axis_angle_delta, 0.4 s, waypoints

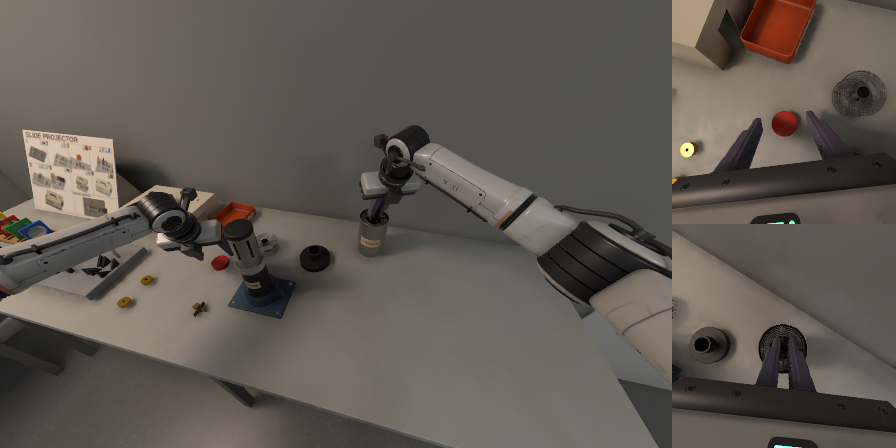R 672 -43 150, 38 12 -92, 30 -95 0, 13. L 548 413 53, 39 13 -91, 33 -94 0, 74. Base. Head 7 41. Camera 153 10 554, 75 9 -66, 12 -99 0

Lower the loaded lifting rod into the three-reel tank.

right position: -0.1 0.0 -0.1; rotation: -0.16 0.97 -0.20 0.2; gripper: 4.0
left position: 0.0 0.0 0.0
base: 0.0 0.0 0.0
